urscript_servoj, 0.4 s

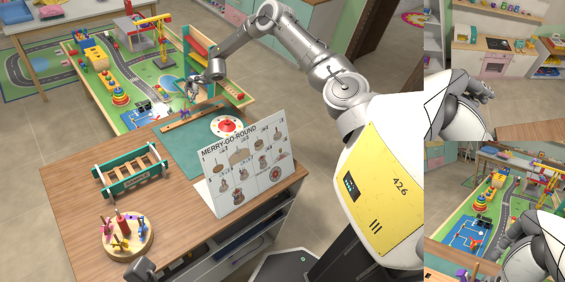R joints 58 96 -120 68 -86 1 -102, 453 -801 160, 31 13 -94, 38 -93 0, 14, tips 15 30 134, 16 72 136, 7 47 80, -11 43 71. L joints 66 58 -27 99 -107 83 -84, 658 137 559, 13 -73 -67, -86 -42 30, 104, tips 9 10 133, 25 -112 135, 7 -113 135, -11 -113 131. Torso joints 848. Base. Camera 540 265 1009, -13 -67 -73, -99 16 3
servoj([1.0100, 1.6736, -2.0897, 1.1810, -1.5073, 0.0100, -1.7857]) # right
rq_move(221) # right
set_thumb([0.015, 0.030, 0.134]) # right
set_index([0.016, 0.072, 0.136]) # right
set_middle([0.007, 0.047, 0.080]) # right
set_ring([-0.011, 0.043, 0.071]) # right
servoj([1.1532, 1.0124, -0.4787, 1.7358, -1.8652, 1.4419, -1.4741]) # left
rq_move(0) # left
set_thumb([0.009, 0.010, 0.133]) # left
set_index([0.025, -0.112, 0.135]) # left
set_middle([0.007, -0.113, 0.135]) # left
set_ring([-0.011, -0.113, 0.131]) # left
set_torso([0.848])
set_base([0.000, 0.000, 0.0000])

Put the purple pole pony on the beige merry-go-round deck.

servoj([0.8988, 1.6119, -2.0215, 1.1085, -1.5467, -0.0223, -1.7075]) # right
rq_move(222) # right
servoj([1.1524, 1.0131, -0.4783, 1.7367, -1.8650, 1.4417, -1.4740]) # left
set_base([0.000, 0.000, 0.0001])
